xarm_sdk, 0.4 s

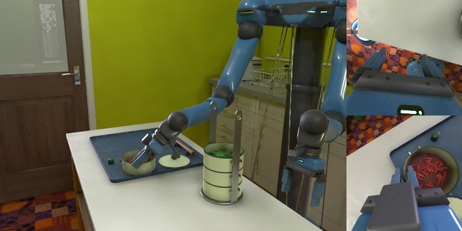R 743 -300 59, 49 -49 -72, -71 -71 0, 21. L 570 245 61, 16 -1 -99, -32 -95 -4, 94. Base. Camera 1426 502 533, -72 -65 -27, -67 74 0
right.set_servo_cartesian([743.4, -300.5, 58.7, -179.9, -44.1, -45.2])
right.set_gripper_position(186)
left.set_servo_cartesian([570.1, 245.3, 60.9, -177.6, -9.2, -19.0])
left.set_gripper_position(850)
base.move(0.0, 0.0, 0.0)

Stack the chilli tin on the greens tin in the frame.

right.set_servo_cartesian([743.7, -300.5, 57.9, -179.9, -44.0, -45.7])
right.set_gripper_position(0)
left.set_servo_cartesian([570.0, 245.3, 60.9, -177.6, -9.2, -19.0])
base.move(-0.1, -0.2, 0.0)
